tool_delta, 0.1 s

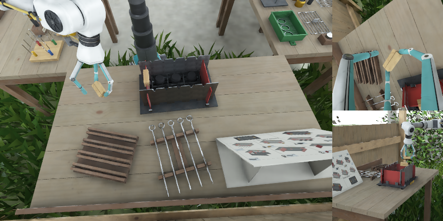R -303 539 371, -28 94 -21, 74 35 57, 74, tips 0 -38 199, 40 23 200, -40 23 200. Base. Camera 697, -4 89 45, 100 4 0

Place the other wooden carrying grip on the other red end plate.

R469556459478503510497i497499500m503499500 B500500500
